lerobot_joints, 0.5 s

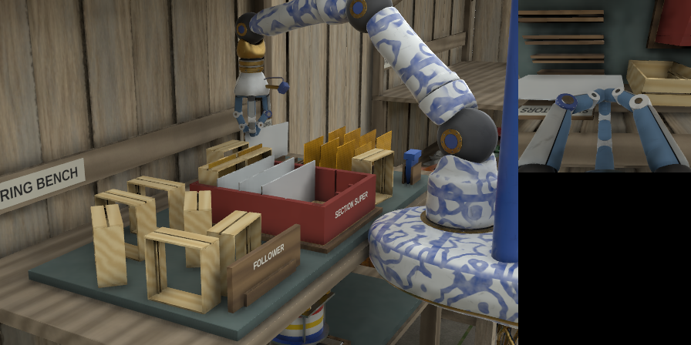R joints 18 40 12 65 -9 75 -66, 617 -116 999, 1 -2 -100, 51 86 -1, 0, tips 0 -6 145, 5 2 145, -8 5 145. Torso joints 506. Base. Camera -281 1339 1373, 50 -82 -27, -86 -51 -1
{"j1.pos": 17.8, "j2.pos": 40.4, "j3.pos": 11.5, "j4.pos": 65.2, "j5.pos": -8.5, "j6.pos": 74.5, "j7.pos": -66.2, "grip.pos": 0, "thumb_x.pos": 0.0, "thumb_y.pos": -6.5, "thumb_z.pos": 145.0, "index_x.pos": 5.4, "index_y.pos": 2.3, "index_z.pos": 145.1, "middle_x.pos": -8.2, "middle_y.pos": 5.0, "middle_z.pos": 145.4, "t1.pos": 506.1, "forward.pos": 0.0, "left.pos": 0.0, "turn_left.pos": 0.0}

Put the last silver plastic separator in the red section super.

{"j1.pos": 21.1, "j2.pos": 18.6, "j3.pos": 12.6, "j4.pos": 89.6, "j5.pos": -6.2, "j6.pos": 67.9, "j7.pos": -66.6, "grip.pos": 18, "thumb_x.pos": 0.0, "thumb_y.pos": 14.5, "thumb_z.pos": 130.8, "index_x.pos": -22.0, "index_y.pos": -12.2, "index_z.pos": 121.8, "middle_x.pos": 19.5, "middle_y.pos": -11.8, "middle_z.pos": 121.6, "t1.pos": 506.1, "forward.pos": 0.1, "left.pos": -0.1, "turn_left.pos": 0.0}
